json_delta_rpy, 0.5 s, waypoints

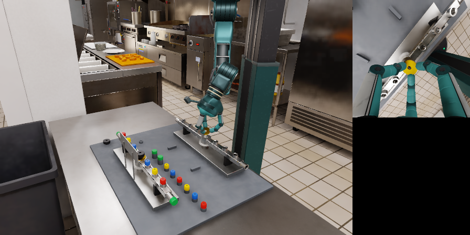R 204 351 120, 1 -25 -97, -79 -60 14, 24, tips 0 -21 150, 18 10 151, -16 9 150. Base. Camera 396 1237 571, -7 -91 -41, -100 7 0

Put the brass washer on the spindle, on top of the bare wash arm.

{"arm": {"position": {"x": -0.1, "y": 0.1, "z": -5.5}, "rotation": {"roll": -0.1, "pitch": 0.0, "yaw": 0.0}, "grip": 0.06, "thumb": {"thumb_x": 0.0, "thumb_y": 16.6, "thumb_z": -8.7}, "index": {"index_x": -4.3, "index_y": -12.2, "index_z": -3.5}, "middle": {"middle_x": 4.1, "middle_y": -12.1, "middle_z": -3.4}}, "base": {"forward": -0.1, "left": 0.0, "turn_left": 0.0}}
